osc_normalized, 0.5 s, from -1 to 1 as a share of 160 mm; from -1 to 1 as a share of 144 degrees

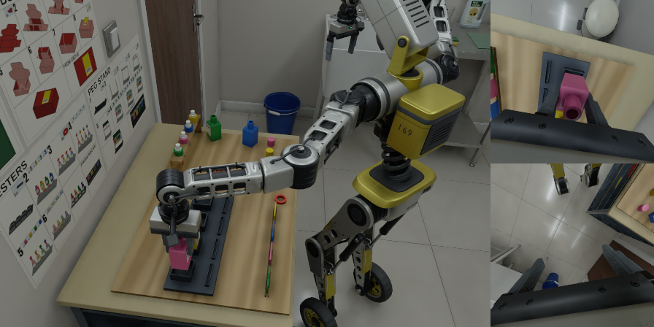R 389 -109 295, 0 0 -100, 0 100 0, 110. L 32 767 126, 0 0 -100, 67 74 0, 44. Base. Camera -541 986 899, 62 -45 -64, -57 -82 2

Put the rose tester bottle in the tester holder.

[0.000, 0.000, 0.000, 0.000, 0.000, 0.000, -1.00, -0.001, -0.001, -0.078, 0.000, 0.000, 0.000, 0.38, 0.000, 0.000, 0.000]
